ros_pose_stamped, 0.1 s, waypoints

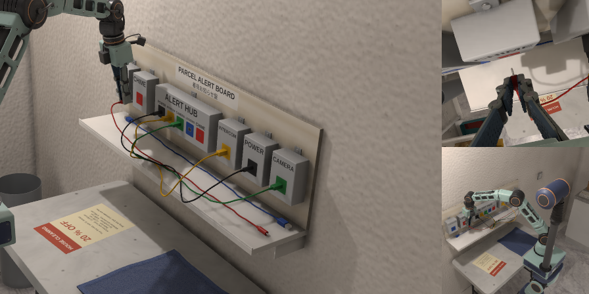R 603 259 125, 20 0 -98, -1 -100 -1, 10. Base. Camera -378 -1409 835, 58 70 -41, 79 -61 7
pose: {position: {x: 0.6031, y: 0.2595, z: 0.1253}, orientation: {x: -0.995, y: 0.007, z: -0.100, w: 0.002}}
gripper: {position: 0.0104}
base: {forward: 0.0000, left: 0.0000, turn_left: 0.000}

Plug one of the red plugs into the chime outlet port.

pose: {position: {x: 0.6097, y: 0.2594, z: 0.1248}, orientation: {x: -0.995, y: 0.007, z: -0.101, w: 0.001}}
gripper: {position: 0.0000}
base: {forward: -0.0007, left: 0.0000, turn_left: 0.000}
